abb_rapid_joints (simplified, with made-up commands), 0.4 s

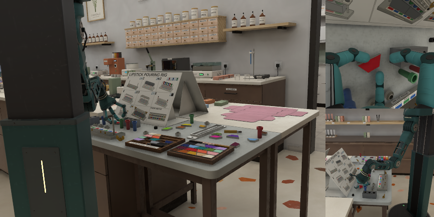R joints -10 28 82 -17 -79 152, 577 -25 21, -4 -55 -83, -89 -35 27, 43, tips 0 -30 137, 26 15 136, -26 15 137. Torso joints 687. Base. Camera -947 -469 362, 97 13 -18, 13 -99 -5
MoveAbsJ [-9.9,27.9,82.0,-17.2,-78.6,152.4], v10, fine, tool0;
g_MoveTo 43.3;
Set_thumb [0.0,-30.2,136.8];
Set_index [25.5,14.7,136.2];
Set_middle [-26.1,15.1,136.6];
Set_torso [686.5];
Set_base [0.0,0.0,0.0];

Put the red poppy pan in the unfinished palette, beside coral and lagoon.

MoveAbsJ [-9.9,27.5,80.6,-17.2,-76.9,152.7], v30, fine, tool0;
g_MoveTo 33.9;
Set_thumb [0.0,-24.2,136.8];
Set_index [21.5,12.7,136.2];
Set_middle [-21.1,12.1,136.6];
Set_base [-0.1,0.0,0.0];
